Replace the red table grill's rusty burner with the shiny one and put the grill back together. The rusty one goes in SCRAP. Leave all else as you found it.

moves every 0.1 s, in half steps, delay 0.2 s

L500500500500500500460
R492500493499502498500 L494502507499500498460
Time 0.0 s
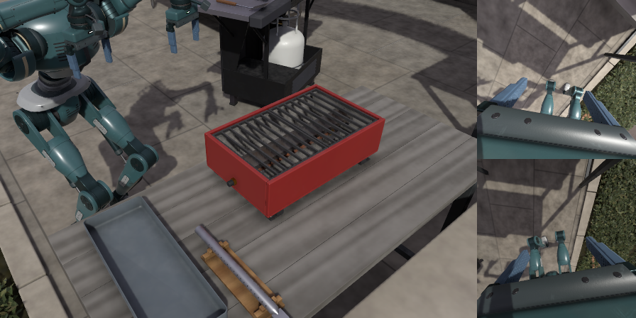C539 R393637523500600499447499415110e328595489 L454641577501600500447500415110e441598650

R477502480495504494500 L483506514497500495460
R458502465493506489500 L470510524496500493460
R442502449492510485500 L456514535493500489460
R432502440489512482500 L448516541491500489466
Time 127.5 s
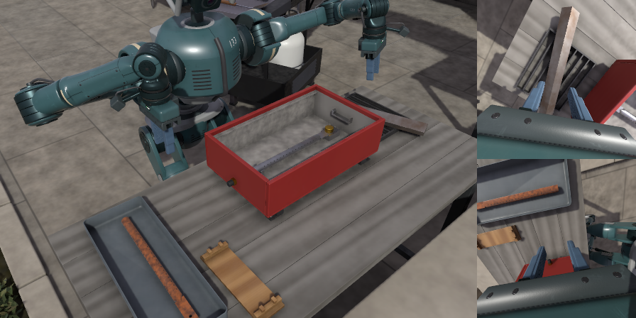C539 R455647442500600499439501579042e386621449 L608658549513599492448500415051e585631621

L498564501505500510500
L498564501506500508500
L498562501506500508500
L498560501505500510500
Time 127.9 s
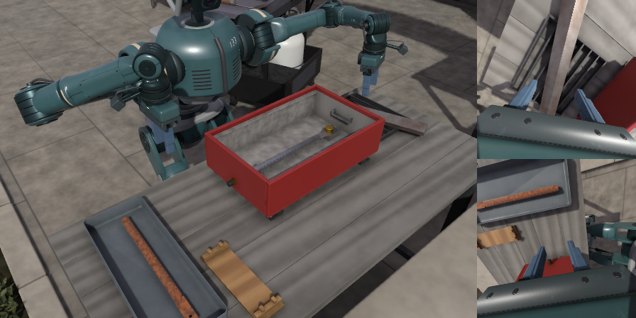C539 R455647442500600499439501579042e386621449 L607673549506600497448500415074e585633622

L498556501504500507500
L499548502e499500498
L499542502502500501500e498500499
L500536500e501500498
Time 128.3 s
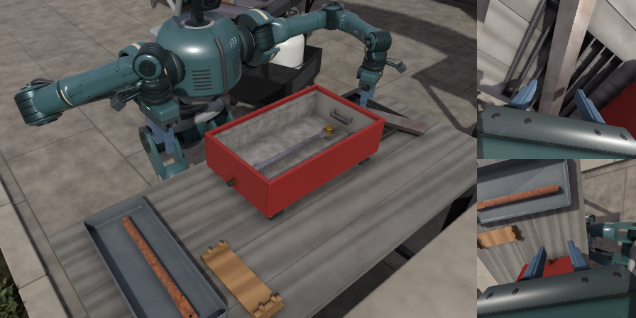C539 R455647442500600499439501579042e386620449 L607685549500600500447500415074e585634621

L500534500
L500528500
L499518502
hold
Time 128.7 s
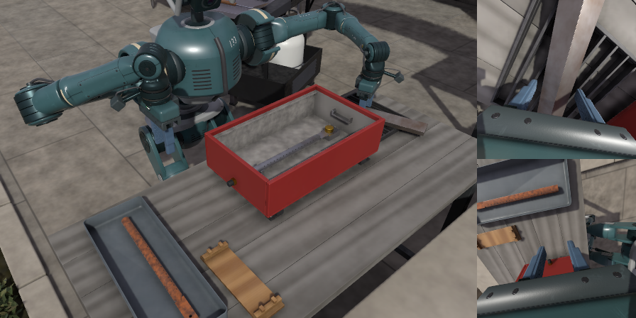C539 R455647442500600499439501579042e386620449 L607692549500600501447501415074e585634621

L500500500
hold
L501500498500500500460
L500500500500500500460
L500500500499500502460
L500498500500500500460
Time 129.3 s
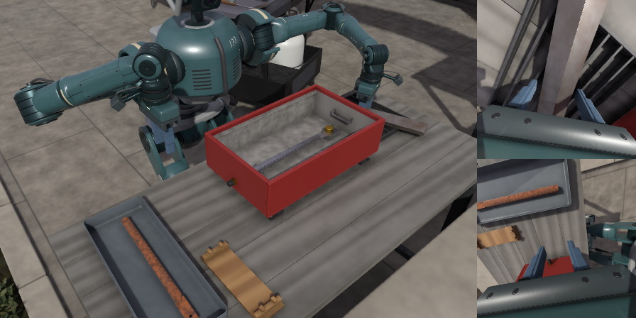C539 R455647442500600499439501579042e386620449 L607694549500600501447501415069e585634621

L500500500500500500460
L500500500500500500490
L500500500500500500490
L500500500500500500490
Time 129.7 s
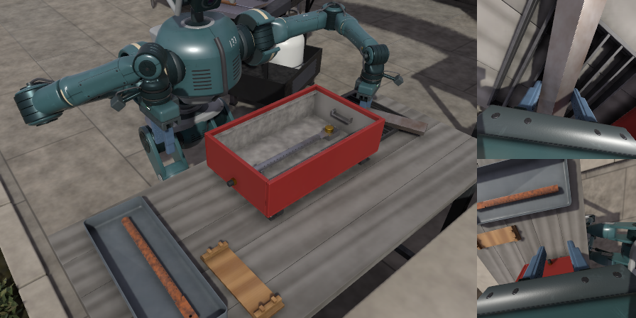C539 R455647442500600499439501579042e386620449 L607694549500600501447500415056e585634621

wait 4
L500478500
L500452500
L501426498
L501412498
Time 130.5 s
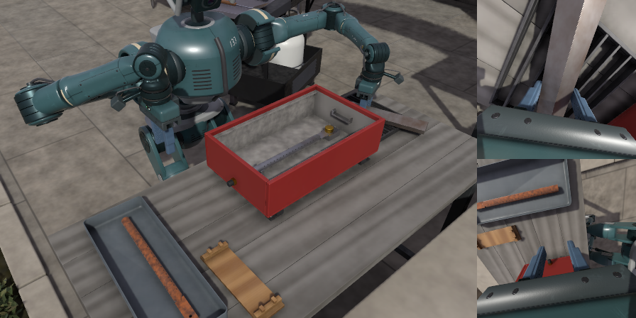C539 R455647442500600499439501579042e386620449 L607689549500600500447500415056e585634621

L501406498
L499406498
L497408495
L491410489500496500500e506466479
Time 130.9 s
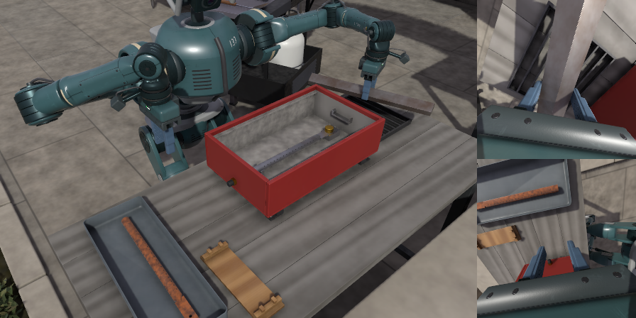C539 R455647442500600499439501579042e386620449 L607670549500600501448500415056e586631619

L475418474500486500500
L456432458498476499500
L440458442500470500500
L430480433500466500500
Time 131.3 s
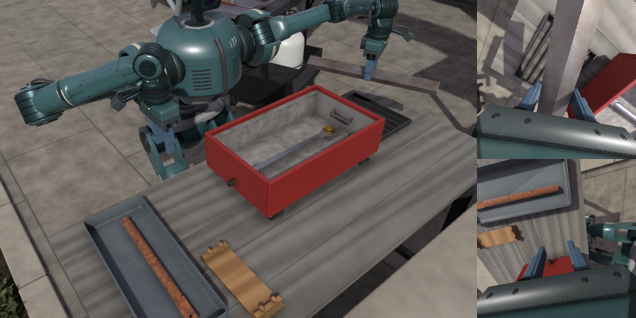C539 R455647442500600499439501579042e386620449 L601652544500600500457500410056e588623613

L425494429500464500500
L427498432500462500500
L427498432500462500500e504460439
L427498430500464500500e499456435
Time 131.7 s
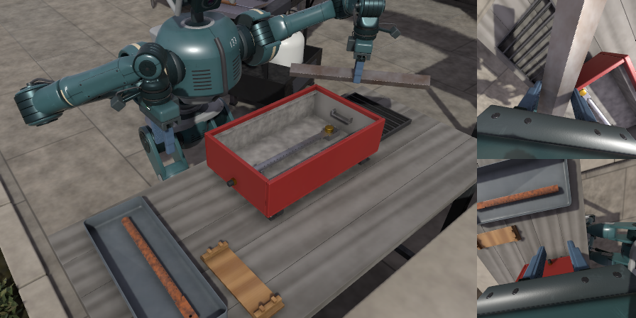C539 R455647442500600499439501579042e386620449 L586650530500600501483501401056e590616601

L425498429500462500500
L425500429498462499500
L425500429498462499500
L427498430500462500500e482462421
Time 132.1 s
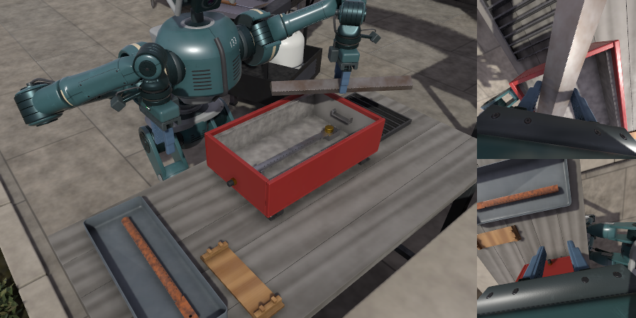C539 R455647442500600499439501579042e386621449 L572650517500600501508501400056e590610590

L427498430500462500500e474462419
L425498429498464499500e470466420
L427498432498464499500e465470421
L430502433499464502500e460474423
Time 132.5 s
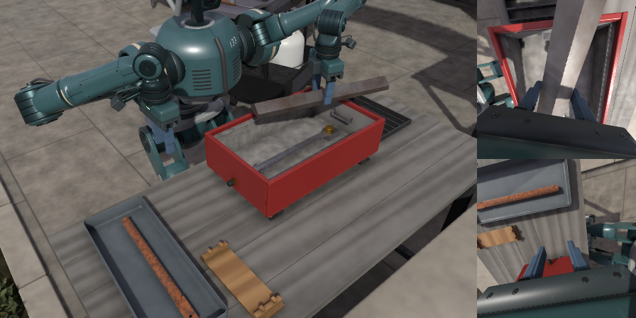C539 R455647442500600499439501579042e386620449 L554650500500600501540500408056e584600568

L440518442499468502500
L454534457498476499500
L476542476498488499500
L492540491500496500500
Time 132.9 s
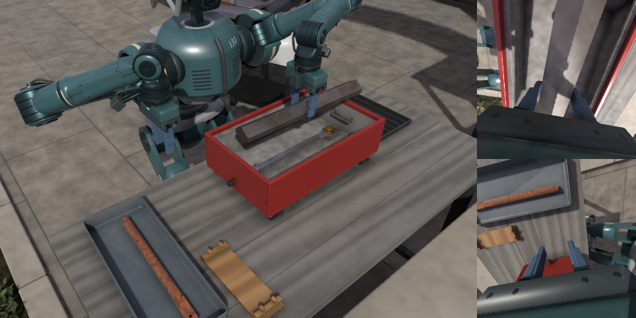C539 R455647442500600499439501579042e386621449 L541653489500600501559501419056e578597556

L500522500
hold
hold
L499512502
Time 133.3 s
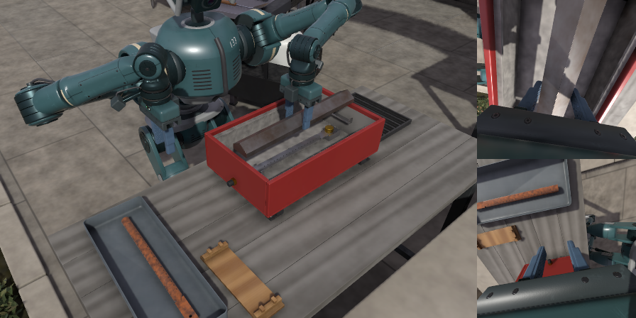C539 R455647442500600499439501579042e386620449 L539660487500600500562500421056e577599551

L499526502
L499536502
L500536500
L499534502
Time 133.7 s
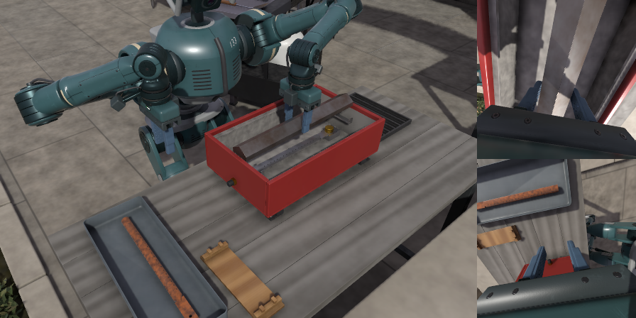C539 R455647442500600499439501579042e386621449 L539665487500600500562500421056e578601550

L499532502
L499526502
L500520500
L500516500
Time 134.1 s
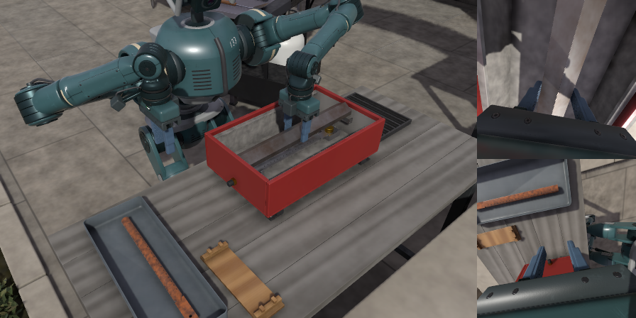C539 R455647442500600499439501579042e386621449 L539672487500600500562501421056e579604549

L500514500e499500498
hold
hold
hold
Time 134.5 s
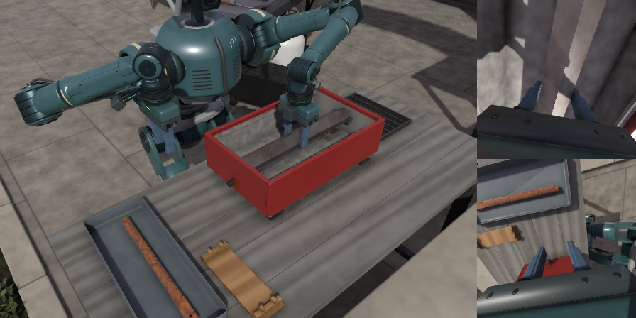C539 R455647442500600499439501579042e386621449 L539675487499600500562500421056e579605549

L499502502501502498511
hold
hold
hold
L501488498
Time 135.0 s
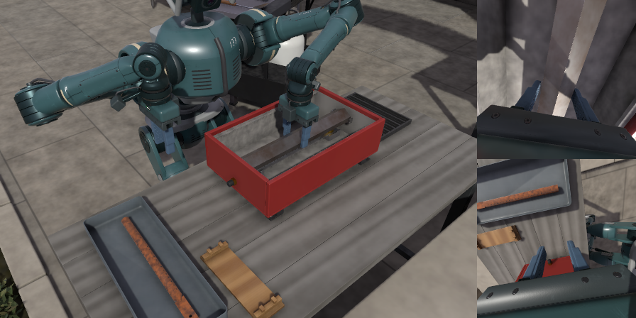C539 R455647442500600499439501579042e386621449 L539675487500600500561500421067e579605549

L501468498
L505448506500502500500
L516436515500510500500
L531434528502520499500
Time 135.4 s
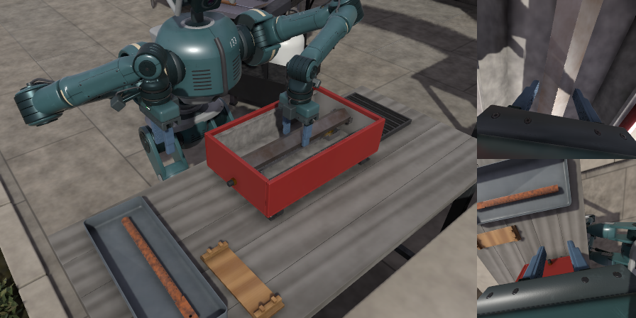C539 R455647442500600499439501579042e386621449 L539671487500600500561500421067e579602550

L548438542503530497500
L557450553503536497500e522492567
L566464559501538496500
L571480563501540496500
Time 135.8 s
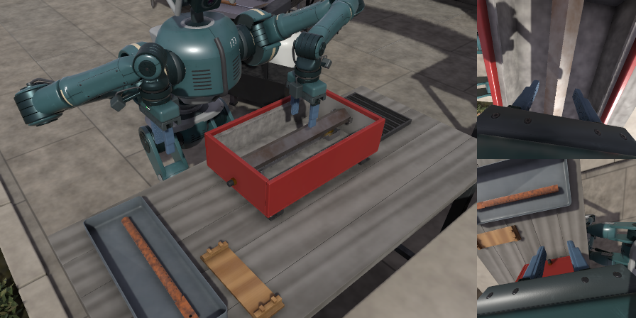C539 R455647442500600499439501579042e386620449 L547657494502600501546500411067e582600562

L572494566503540497500
L573500568501538496500
L575500569501538496500e516530584
L573500568502538494500e509528580
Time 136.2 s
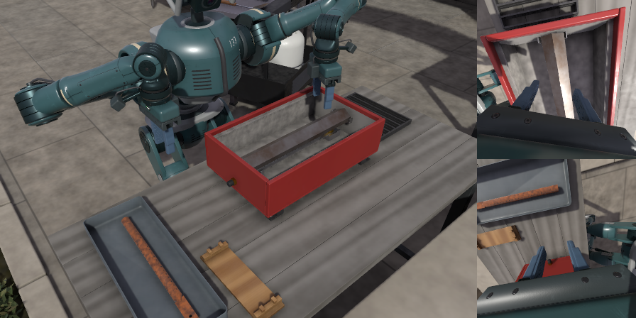C539 R455647442500600499439501579042e386620449 L563654508505600501518500402067e588605580

L574500566502538494500e507536580
L574500566501538496500e503540580
L574500566499538496500e498542577
L574500566499540496500e493542573
